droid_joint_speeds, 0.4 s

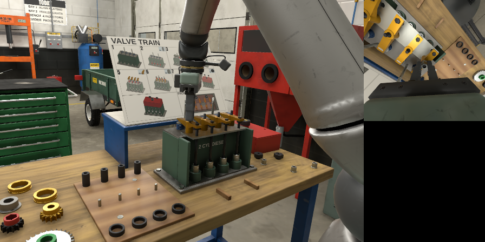R joints -34 30 -56 98 27 67 103, 540 -65 187, 1 0 -100, -74 68 -1, 16. Torso joints 459. Base. Camera -55 367 366, 80 -54 -26, -55 -83 4

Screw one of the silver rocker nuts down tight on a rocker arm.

[0.01, 0.00, 0.01, 0.00, 0.01, 0.00, -0.01, 0.77, 0.000, 0.000, 0.000, 0.000]
